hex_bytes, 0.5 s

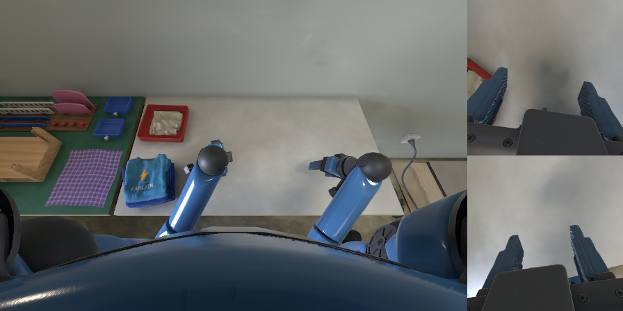R 322 654 287, -17 91 37, 92 28 -27, 60. L -49 623 319, 1 88 47, 17 47 -87, 89. Base. Camera 813, 0 88 47, 100 0 0

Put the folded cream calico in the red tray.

done
